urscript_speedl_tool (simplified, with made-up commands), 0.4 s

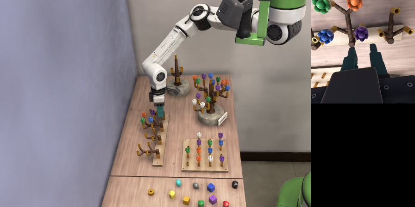R -76 1039 1307, -1 100 -1, 2 1 100, 27. Base. Camera 1149, -6 60 80, 100 10 0

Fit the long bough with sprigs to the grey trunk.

speedl(in_tool([0.014, -0.059, 0.038, 0.01, -0.09, 0.20]), a=5)
rq_move(182)
set_base([0.000, 0.000, 0.000])
